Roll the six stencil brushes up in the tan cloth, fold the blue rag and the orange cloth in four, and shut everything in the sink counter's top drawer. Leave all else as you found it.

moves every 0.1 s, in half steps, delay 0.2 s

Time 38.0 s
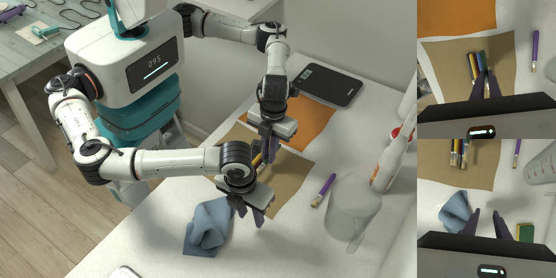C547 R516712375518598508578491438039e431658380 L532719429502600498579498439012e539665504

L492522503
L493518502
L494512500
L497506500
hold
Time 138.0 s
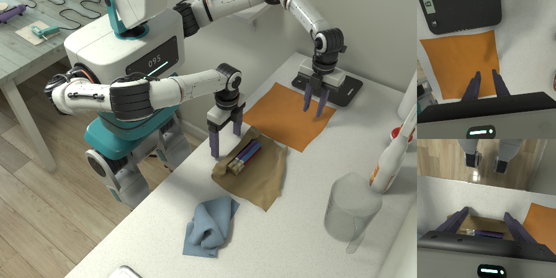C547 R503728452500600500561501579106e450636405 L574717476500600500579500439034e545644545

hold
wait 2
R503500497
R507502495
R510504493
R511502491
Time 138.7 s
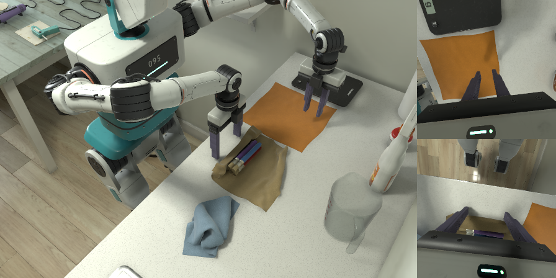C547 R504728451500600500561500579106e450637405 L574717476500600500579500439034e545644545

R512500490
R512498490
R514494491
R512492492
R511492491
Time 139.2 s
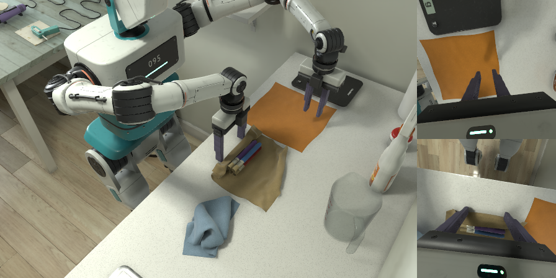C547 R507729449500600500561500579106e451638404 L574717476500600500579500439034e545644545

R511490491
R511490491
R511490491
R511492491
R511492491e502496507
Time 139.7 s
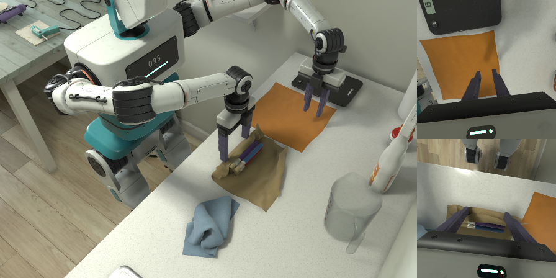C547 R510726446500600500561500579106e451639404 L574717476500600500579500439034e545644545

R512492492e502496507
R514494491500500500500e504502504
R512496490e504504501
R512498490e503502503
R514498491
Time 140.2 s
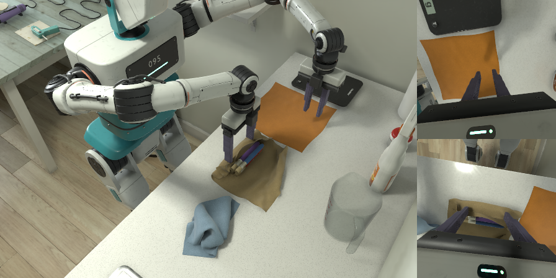C547 R513724444499600500561500579106e452638405 L574717476500600500579500439034e545644545

R514500491
R512500490
R514500488
R511500491
R508500494
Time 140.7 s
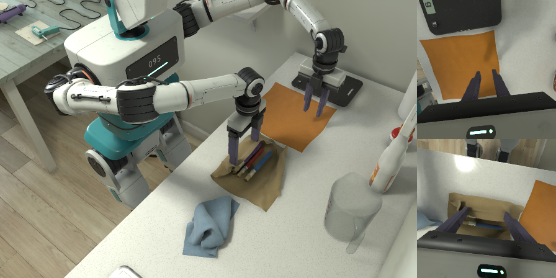C547 R517724441499600500561500579106e453640406 L574717476500600500579500439034e545644545

hold
hold
hold
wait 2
R501490499500500500497 L499500499
R503480497 L497500497
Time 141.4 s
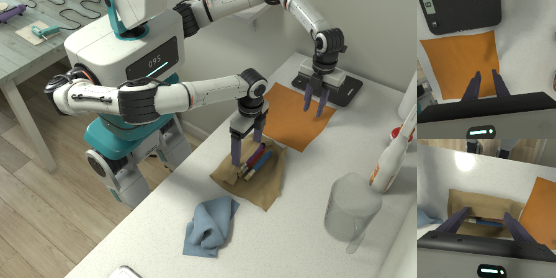C547 R518724440500600500561500579106e453640406 L574717476500600500579500439034e545644545

R504472493500504500500 L496500496
R505472488500508500487 L494500495
R504480481500516500500 L494500495
R502488474501522501492 L494500495
R503494467503526500500 L494500495
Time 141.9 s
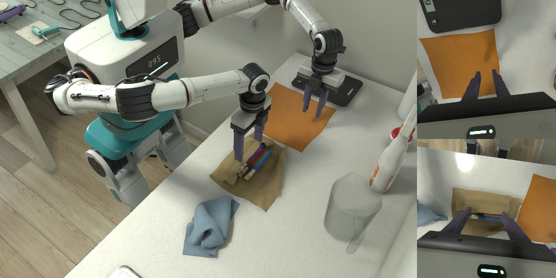C547 R519718438500600500564500576090e452639407 L573717475500600500579500439034e545644544

R503498465501528499492 L494500495
R503498465501530499500 L494500495
R504498466500530500492 L494500495e497492497
R504498466500530500500 L494500495
R502498466501530499491 L494500495
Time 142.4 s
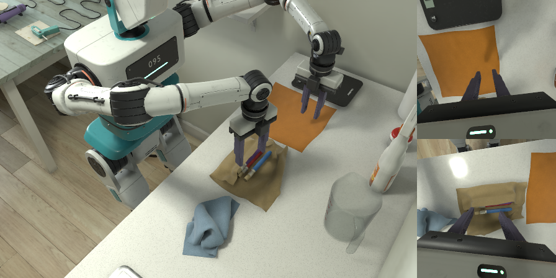C547 R520716429500600501582499557067e450638403 L571717474500600500579500439034e545644544

R503498465501530499500 L494500495
R503498465500528500493 L494500495
R503500467501528501500e494496497 L494500495
R506502470501530499497 L493500493
R506506476501530499500 L490502490
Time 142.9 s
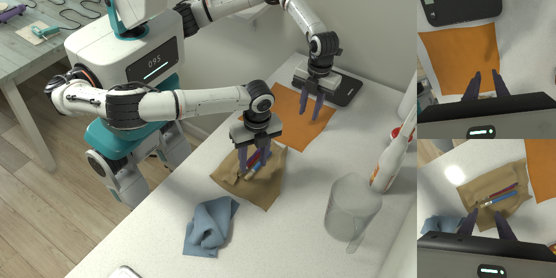C547 R521716419501600502595499531050e448638401 L570717472500600500579500439034e544643542

R506510479501530501500 L487504488
R509514481501530501500 L482506481499500501500
R509514484500528500496 L476510475
R509514484500528500500 L472510471499500501500
R508514483503530500500 L469510469
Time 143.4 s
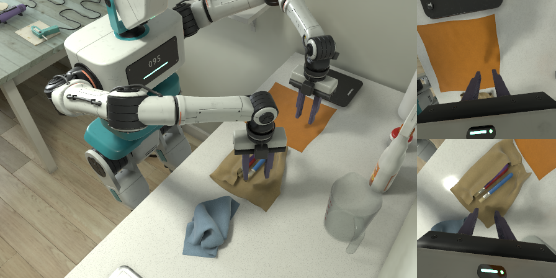C547 R523718413501600503600498502043e448640400 L566718468499600500579500439034e544643540

R509514484503530500500 L470512467499500501500
R511514483500530500496 L472514468497500503500
R509514484500528500500 L471512470
R509514484503528500500 L469512469497500500500
R508514483503530500500 L470512467497500500500e495494476
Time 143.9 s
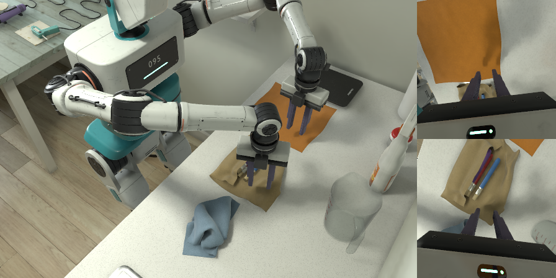C547 R526722408502600504596499474039e450643400 L558721460498600499579501439034e544644534

R509514484500530500496 L472512468
R509514484500528500500 L472510468499500501500
R509514484501528501500 L471512470497500503500
R508510486503524500500 L476510475
R505508491500516500500 L484506482
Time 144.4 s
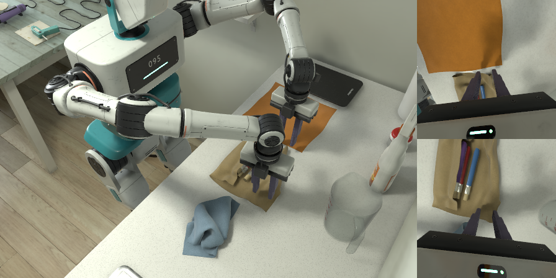C547 R528726404503600505585500448035e451646401 L549725451497600497579501439034e543643527

R503504494499508499500 L491502492
R501500499
L500500500
hold
hold
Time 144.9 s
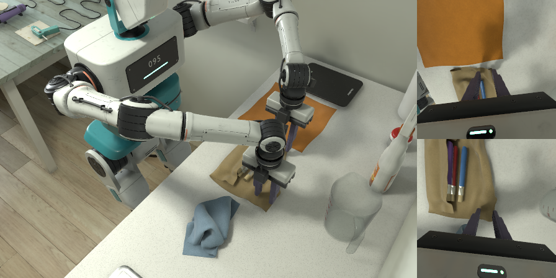C547 R529727402504600505579500439035e452648401 L546726448497600496579500439034e543644524

R500504500 L504504498
R500508500 L510510498
R500512500 L510516498
R499514501 L508520497
R499514501 L506518497
R500510500 L504514498
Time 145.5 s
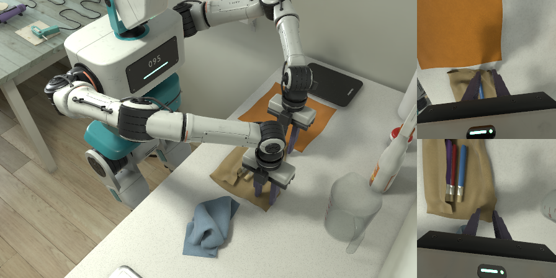C547 R529729402504600505579500439035e452648401 L548728447496600496579501439034e543645523

R500506500 L501508499
hold
R499500501500500500497
R500500500500500500508
hold
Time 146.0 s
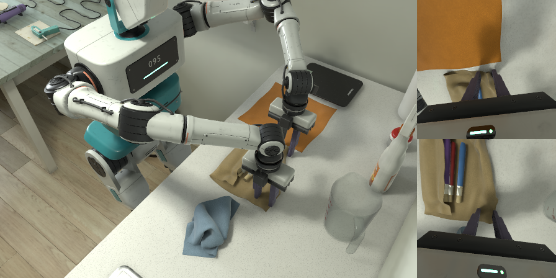C547 R529731402504600505579500439035e452649400 L549731447496600496579501439034e543647522

R500500500
R499500501500500500490
hold
hold
hold
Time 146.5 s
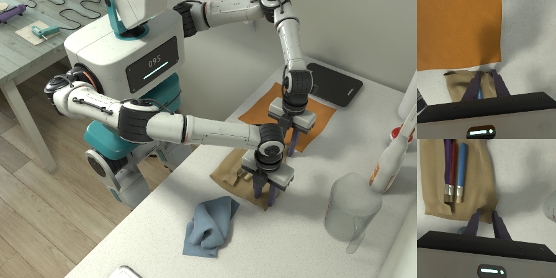C547 R529731402504600505579500439033e452649400 L549731447496600496579501439034e543647522

R501502499500500500510
R501504499 L500502500
R500506500 L500504500
R500508500
R500510500
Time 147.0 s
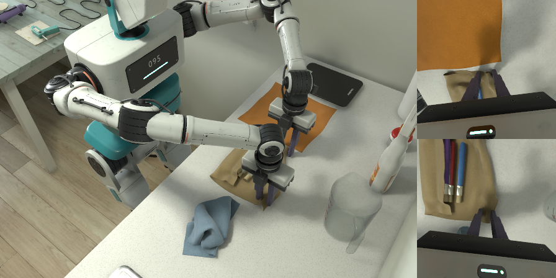C547 R529731402504600505579500439024e452649400 L549731447497600496579500439034e543647522

L500504500
R499510501501500501494 L500504500500500500495
R497510503 L500504500
L500506500500500500490
R497510503500500500490 L501504501500500500496
R497510503 L503504500500500500497
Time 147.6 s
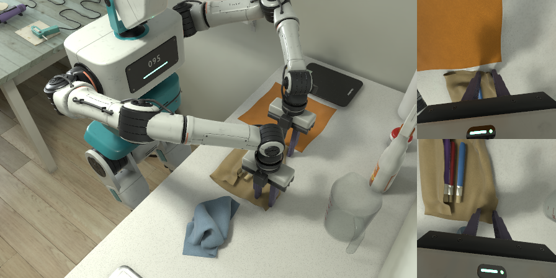C547 R529731402504600505579500439034e453650400 L548731447497600496579500439030e543647522

R497508503501500501497 L501506499500500500490
R497510503501500501493 L500506500500500500492
hold
R497510500500500500497
R496510502
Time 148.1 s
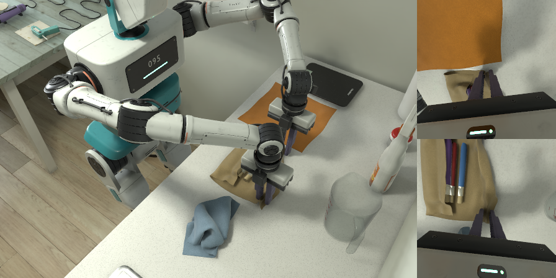C547 R528731403504600505579500439018e452649400 L548731447497600496579500439015e543647522

R496510502501500501497 L501506501500500500493
hold
R497510503501500501494 L501506501501500501491
R494510503500500500494
R494510503 L501506499500500500492
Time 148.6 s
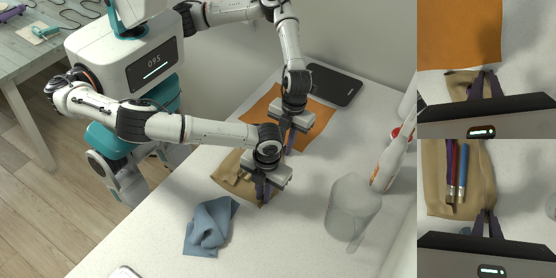C547 R528731403504600505579500439012e452649400 L548731447497600496579500439017e543647523

R496510502500498503495 L501506499500500500495
hold
R499508501
hold
hold
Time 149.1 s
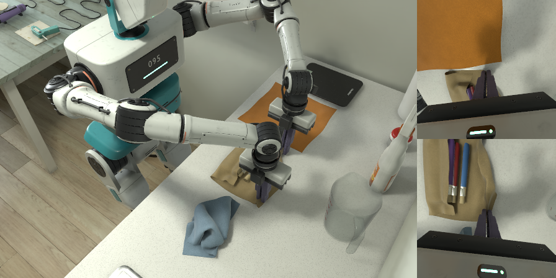C547 R527731403504600505579500439004e451648399 L548731447496600496579501439004e543648522

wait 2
R497502503500500500500 L501502501499500499500
R493492505500500497500 L499498501497500497500
R492478506498500496500 L497492503497500497500
R492466506498500493500 L496484502496500496500
R490462507498502493500 L496482502494498495500
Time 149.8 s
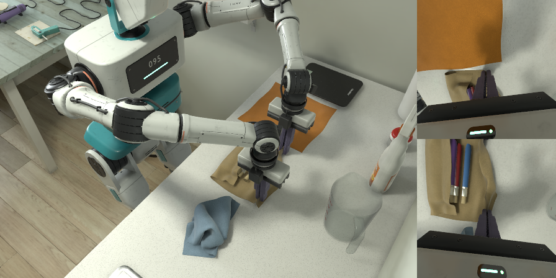C547 R526730404505600505579499439002e450647399 L548731447497600495579499439004e544647523

R489464509498502496500 L494482503496498496500
R485466513498500496500 L495482506496500496500
R481468515497500494500 L490482507494500495500
R477470516495500493500 L486482509495500493500
R474472519495500493500 L483482512495500493500
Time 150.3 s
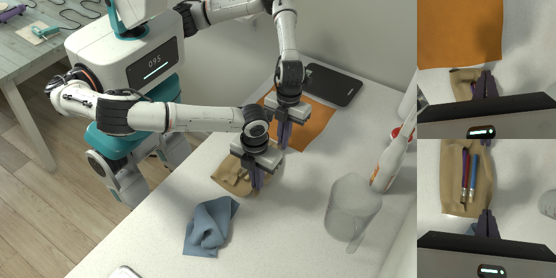C547 R523720407511599502579493439002e443638396 L547726448502599490579492440004e543644528

R472472521495502493500 L482482513495500493500
R472472521494502495500 L481484515494498495500
R472478521494500495500e470464505 L481488515494498495500
R471486522497500494500e470466505 L479492516495500493500
R471492522497500494500e472472504 L479498516495500493500
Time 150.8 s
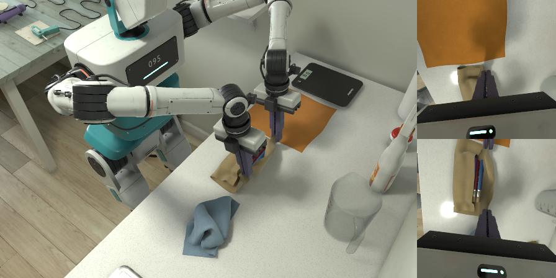C547 R516712412518598497577484439002e434628395 L542721452509598485579484441004e543640535

R471498522495500493500e475476504 L478502518495500493500
R471500522494502495500e476478505 L477502519495500493500
R471500522494502495500e479478508 L477502516495500493500
R478500518497500494500 L482502513496500496500
R483500512498500496500 L488502510497500497500
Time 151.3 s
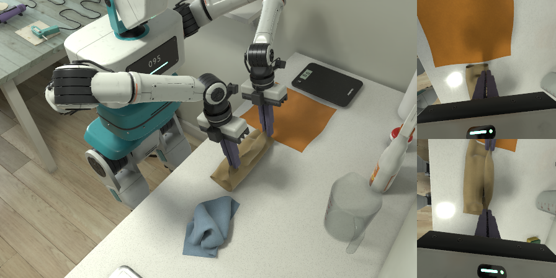C547 R507711419524597492575476439002e427620396 L536721457516597480578475442004e542637540

R492500506499500499500 L493502505
hold
R500502500
hold
hold
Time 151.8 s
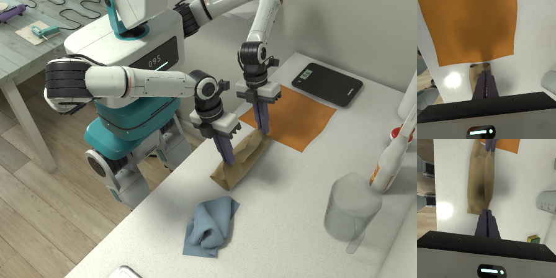C547 R505711421527596490575473439002e424617398 L533721458518596478577473443004e542636543

L500500500499500499500
R499500501 L499500501
R493504505497500497500 L497502503499498499500
R488508510496500496500 L495502506499498499500
R481512515495502493500 L490502507498500496500
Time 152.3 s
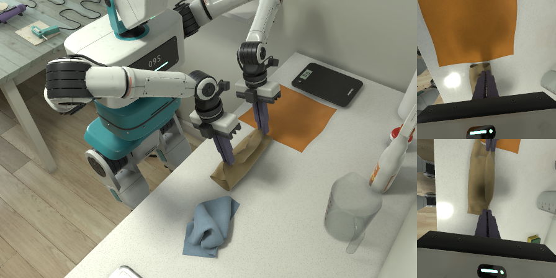C547 R504711421527596490575473439002e424617398 L533721458518596478577472443004e542636543

R477514516495502493500 L489502509497500494500e496490507
R474516519495500493500 L489502509494500495500
R475516521495500493500 L489502509496500496500
R478516518494502495500 L489504509497500497500
R481518515496500496500 L490504507498498496500
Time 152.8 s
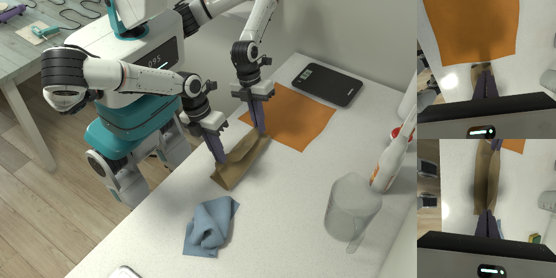C547 R498715426533593486572465440002e422613401 L531722461522594474576467444004e541635544

R482520513496500496500e506486522 L492506506498500496500
R485520510e509486525 L490508505497500497500
R486520512498500496500e511492518 L492508506497500497500
R488520510498500496500 L495506506
R488516508497500497500 L494506503499500499500
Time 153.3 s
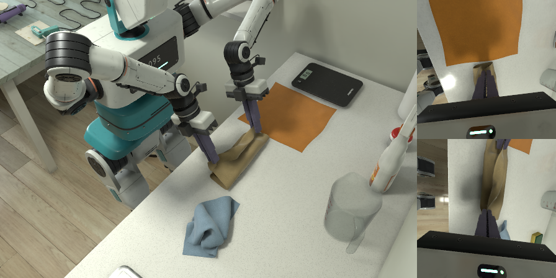C547 R493720429536591482571460441002e423609407 L528723463525593472576463446004e541635545

R492512506499500499500 L496504502
L499502501
hold
hold
hold
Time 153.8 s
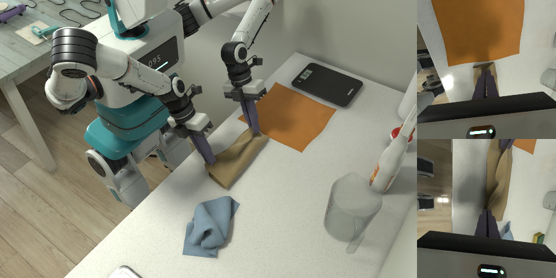C547 R491723431538590481570458442002e426609409 L527724463526592472575462446004e541635545

R500502500499500499500 L500500503500500497500
R497504500 L499502504498500496500
R496508499 L499504504496500496500
R496510499499500499500 L497504506496500496500
R496510499 L499504507497498494500
R493510499499502499500 L497506509495498493500
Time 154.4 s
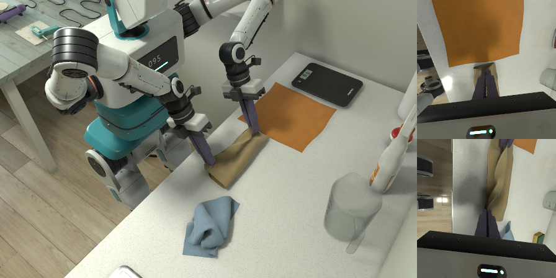C547 R491724431539590480569457442002e426609409 L527725464528591470574460446004e541636545

R493510499 L499506507495500493500
R496510499499500499500 L499504507497500494500
R494510497 L499504507497500494500
R494510497499500499500 L500504508497498494500
R494508497 L500504508496498496500
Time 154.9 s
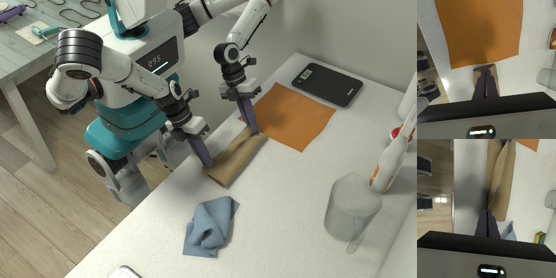C547 R490727431540589479569456442002e428610410 L526726466533588467572454449004e541636546

R494506497 L500504506
L502502504500498497500
hold
hold
hold
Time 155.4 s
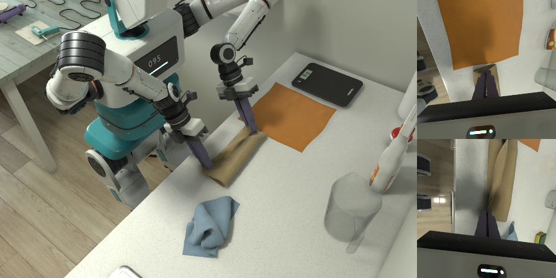C547 R489729431541589479568455443002e429611409 L525727467536586464571450451004e542638546

L504502504
hold
R498498496 L506498503503500503500
R503490494502502504500 L506494500506500505500
R507480493503502508500e479502481 L510490495507500510500e493488510
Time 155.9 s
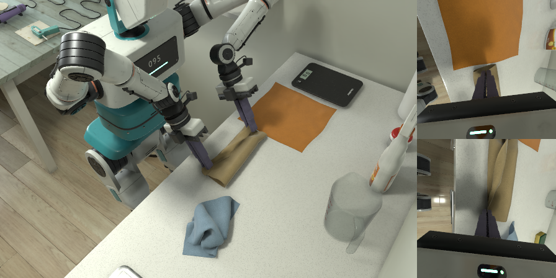C547 R489729431541589479568455443002e429611409 L525727467536586464571449451004e542638546

R510474493506500511500e475508471 L511488491506500514500e494490516
R512470492508498512500 L510484490506500517500
R515466495508498512500 L510482490508500518500
R519466491509500511500 L511482485506502520500
R525468485509500511500 L514482483504504520500
